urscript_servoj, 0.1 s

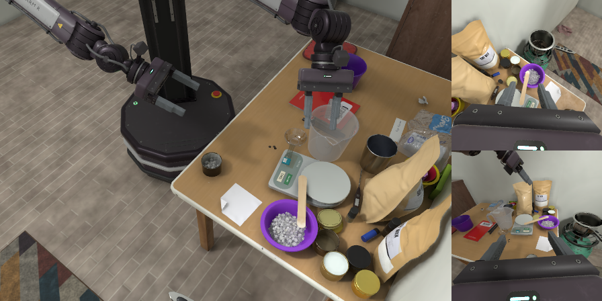R joints 28 37 -74 89 -4 5 -143, 472 43 278, 42 82 -37, 89 -46 0, 89. L joints 22 -9 36 80 -20 -66 -28, 642 331 316, 60 -13 -79, -21 -98 0, 46. Torso joints 737. Camera 1148 33 918, -61 10 -79, 16 99 0
servoj([0.4821, 0.6478, -1.2935, 1.5570, -0.0712, 0.0906, -2.4955]) # right
rq_move(49) # right
servoj([0.3911, -0.1509, 0.6232, 1.3994, -0.3533, -1.1557, -0.4888]) # left
rq_move(147) # left
set_torso([0.737])

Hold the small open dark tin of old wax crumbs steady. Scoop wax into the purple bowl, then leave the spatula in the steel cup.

servoj([0.4850, 0.6555, -1.2903, 1.5757, -0.0758, 0.0792, -2.4902]) # right
servoj([0.3951, -0.1556, 0.6245, 1.4125, -0.3526, -1.1711, -0.4895]) # left
set_torso([0.711])
